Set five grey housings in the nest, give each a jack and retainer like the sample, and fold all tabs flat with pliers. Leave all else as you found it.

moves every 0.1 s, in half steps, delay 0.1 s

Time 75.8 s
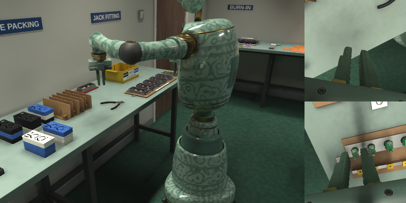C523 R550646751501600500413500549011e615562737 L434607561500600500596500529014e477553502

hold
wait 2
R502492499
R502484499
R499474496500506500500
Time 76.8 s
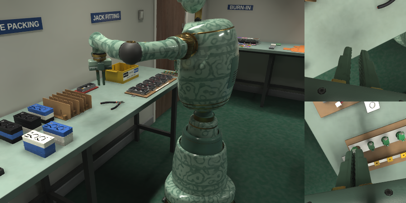C523 R548639748499600498423501564003e616561737 L434607561500600500596500529014e477553502

R483488460495564506500
R480492460494566509500
R480494460494566509500
R481496461496566508500
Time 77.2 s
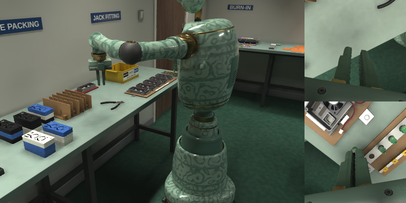C523 R544636740492600497461500592003e618560736 L434607561500600500596500529014e477553502

R480498463497566510500
R480498463500566510500
R483500463500566510500
R484506465500564510500
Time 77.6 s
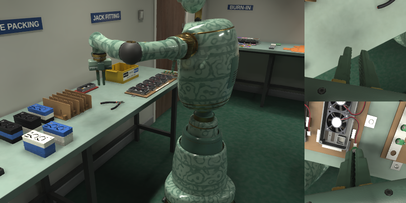C523 R540636731485599502509500600003e618560736 L434607561500600500596500529014e477553502

R485510469502560509500
R489510478501544504500
R492508486500528503500
R498506494501512502500
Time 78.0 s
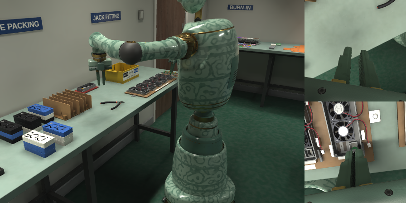C523 R536638726482598509546500589003e614562737 L434607561500600500596500529014e477553502

hold
R502500499500500500500
hold
hold
R498504501502502496500
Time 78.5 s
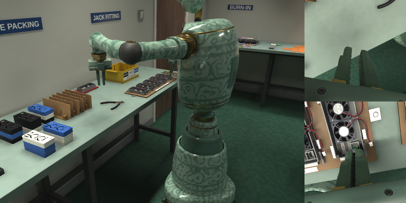C523 R536638725482598510549500587003e614563738 L434607561500600500596500529014e477553502

R497510502504504495500
R496514501e484502505
R500514500
R500512500
